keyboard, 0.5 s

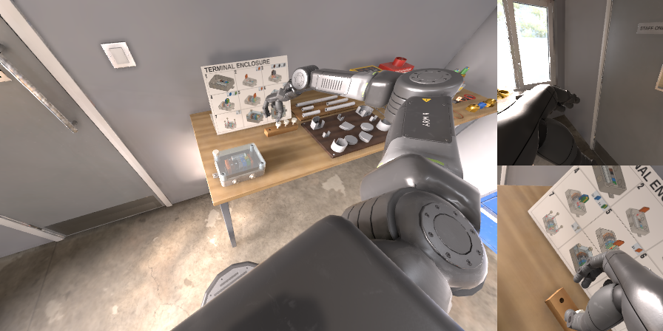R 109 439 638, 0 100 -1, -70 1 72, 41, tips 15 19 124, 24 74 125, 6 74 125, -10 40 66, -21 39 60. L -535 104 -61, -32 66 68, 94 33 12, 96, tips 15 12 123, 21 -106 124, 4 -106 125, -13 -107 122, -28 -104 102. Base. Head -32 50. Camera 553, 0 78 63, 100 0 0

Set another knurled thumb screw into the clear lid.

R> d35 f16 w29 q20 j1 L> w1
